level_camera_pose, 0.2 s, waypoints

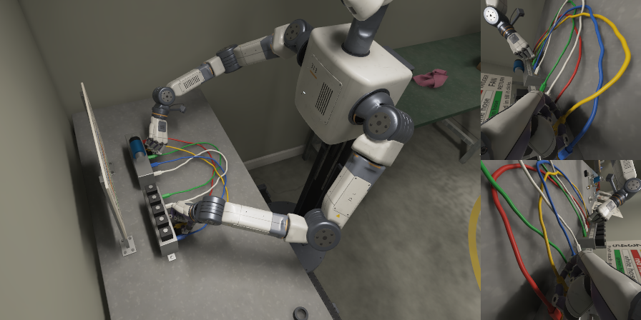R -265 990 861, -54 83 -18, 45 10 -89, 3, tips 18 33 107, 18 57 108, 7 45 63, -10 44 56, -22 42 51. L -112 990 530, -39 88 -27, 41 -10 -91, 3, tips 17 -34 107, 18 -58 108, 6 -46 63, -10 -43 56, -22 -42 50. Base. Camera 1026, 7 76 64, 100 -9 0
R434747465446583482545510411003t500500500i500500500m500500500r500500500l500500500 L472748382461588473541490409003t500500500i500500500m500500500r500500500l500500500 B500500500

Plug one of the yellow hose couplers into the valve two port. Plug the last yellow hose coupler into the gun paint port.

R432748465447583480544507411000t501513492i503487493m500500499r500500499 L471747382459588475541493409000t501489494i502509495m500500499
